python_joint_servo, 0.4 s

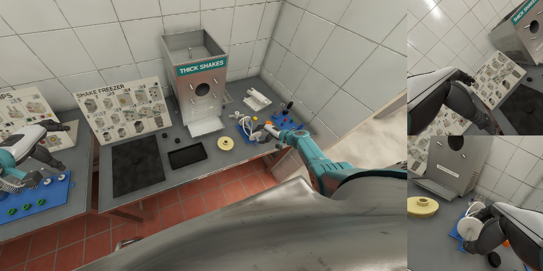R joints 11 29 16 43 91 -43 -68, 435 -476 778, 24 30 -92, 97 -7 22, 43, tips 15 19 124, 24 77 125, 6 77 125. L joints 65 79 -79 134 25 -50 68, 448 280 1100, 31 -5 -95, -94 16 -31, 96, tips 15 12 123, 21 -106 124, 4 -106 125. Torso joints 430. Base. Camera 100 -25 1476, 53 -20 -82, -35 -94 0
right.servo_j([0.192, 0.503, 0.286, 0.754, 1.588, -0.757, -1.186])
right.gripper.move(0.043)
right.move_thumb(0.015, 0.019, 0.124)
right.move_index(0.024, 0.077, 0.125)
right.move_middle(0.006, 0.077, 0.125)
left.servo_j([1.141, 1.385, -1.373, 2.344, 0.441, -0.873, 1.189])
left.gripper.move(0.096)
left.move_thumb(0.015, 0.012, 0.123)
left.move_index(0.021, -0.106, 0.124)
left.move_middle(0.004, -0.106, 0.125)
torso.move(0.430)
base.move(0.000, 0.000, 0.000)

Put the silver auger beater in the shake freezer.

right.servo_j([0.076, 0.529, 0.261, 0.989, 1.521, -0.730, -0.971])
right.gripper.move(0.028)
right.move_thumb(0.018, 0.050, 0.115)
right.move_index(0.022, 0.060, 0.122)
right.move_middle(0.006, 0.061, 0.120)
left.servo_j([1.140, 1.388, -1.373, 2.346, 0.440, -0.871, 1.190])
